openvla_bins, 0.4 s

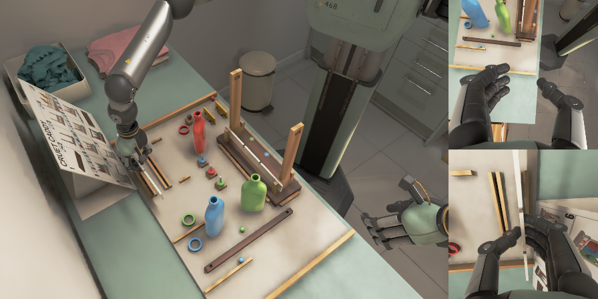R -277 42 1044, -3 63 78, -80 45 -40, 0, tips 0 -10 144, 23 7 146, 0 7 146, -23 7 147. L 336 143 687, -29 15 94, 80 -50 33, 46, tips 0 33 144, 23 -31 146, 0 -31 146, -23 -32 146. Base. Camera 949, -1 -60 -80

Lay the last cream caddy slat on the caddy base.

183 120 116 132 86 69 0 128 128 128 128 128 128 128 128 128 128 128 128 128 128 128 128 128 128 95 128 128 128 128 128 128 128 128 128 128 128 128 128 128 128
